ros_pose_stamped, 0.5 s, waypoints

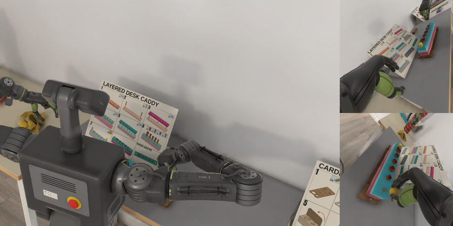R 359 -194 139, 24 -5 -97, 31 95 3, 15, tips 15 30 124, 24 59 126, 7 61 125, -10 42 56, -22 42 51. L 441 400 178, 13 -32 -94, -47 81 -34, 51, tips 15 -14 124, 23 -80 126, 7 -80 125, -10 -40 66, -21 -39 59. Base. Camera -853 -616 1300, 78 28 -57, 36 -93 4
right_pose: {position: {x: 0.3586, y: -0.1940, z: 0.1390}, orientation: {x: 0.160, y: 0.980, z: -0.003, w: 0.121}}
right_gripper: {position: 0.0153}
right_thumb: {thumb_x: 0.0149, thumb_y: 0.0296, thumb_z: 0.1242}
right_index: {index_x: 0.0236, index_y: 0.0588, index_z: 0.1257}
right_middle: {middle_x: 0.0068, middle_y: 0.0611, middle_z: 0.1250}
right_ring: {ring_x: -0.0105, ring_y: 0.0420, ring_z: 0.0565}
right_little: {little_x: -0.0217, little_y: 0.0415, little_z: 0.0513}
left_pose: {position: {x: 0.4410, y: 0.4003, z: 0.1781}, orientation: {x: -0.252, y: 0.952, z: -0.174, w: 0.022}}
left_gripper: {position: 0.0507}
left_thumb: {thumb_x: 0.0152, thumb_y: -0.0141, thumb_z: 0.1240}
left_index: {index_x: 0.0233, index_y: -0.0796, index_z: 0.1256}
left_middle: {middle_x: 0.0066, middle_y: -0.0798, middle_z: 0.1250}
left_ring: {ring_x: -0.0098, ring_y: -0.0404, ring_z: 0.0657}
left_little: {little_x: -0.0214, little_y: -0.0388, little_z: 0.0595}
base: {forward: 0.0000, left: 0.0000, turn_left: 0.000}

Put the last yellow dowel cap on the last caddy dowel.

right_pose: {position: {x: 0.3483, y: -0.1893, z: 0.1251}, orientation: {x: 0.154, y: 0.981, z: -0.001, w: 0.117}}
right_gripper: {position: 0.0009}
right_thumb: {thumb_x: 0.0170, thumb_y: 0.0523, thumb_z: 0.1165}
right_index: {index_x: 0.0211, index_y: 0.0467, index_z: 0.1205}
right_middle: {middle_x: 0.0060, middle_y: 0.0501, middle_z: 0.1200}
right_ring: {ring_x: -0.0107, ring_y: 0.0423, ring_z: 0.0562}
right_little: {little_x: -0.0212, little_y: 0.0415, little_z: 0.0512}
left_pose: {position: {x: 0.4414, y: 0.4001, z: 0.1781}, orientation: {x: -0.252, y: 0.952, z: -0.174, w: 0.022}}
left_gripper: {position: 0.0505}
left_thumb: {thumb_x: 0.0151, thumb_y: -0.0143, thumb_z: 0.1240}
left_index: {index_x: 0.0229, index_y: -0.0799, index_z: 0.1257}
left_middle: {middle_x: 0.0066, middle_y: -0.0800, middle_z: 0.1250}
left_ring: {ring_x: -0.0099, ring_y: -0.0405, ring_z: 0.0653}
left_little: {little_x: -0.0212, little_y: -0.0388, little_z: 0.0595}
base: {forward: -0.0002, left: -0.0001, turn_left: 0.000}
